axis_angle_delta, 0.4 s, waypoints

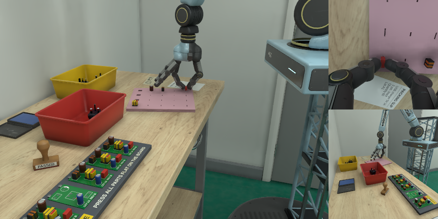R 447 -238 41, 2 0 -100, 100 0 2, 4, tips 0 -16 176, 30 120 161, 0 12 178, -30 121 161. Camera 507 962 431, 2 -92 -39, -100 -2 0

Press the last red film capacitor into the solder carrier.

position: 0.5 1.5 5.0; rotation: -0.16 0.57 -0.81 0.3; gripper: 0.0; thumb: 0.0 0.5 -0.2; index: 0.0 -1.1 0.8; middle: 0.0 -0.8 -0.3; ring: 0.0 -1.2 0.9
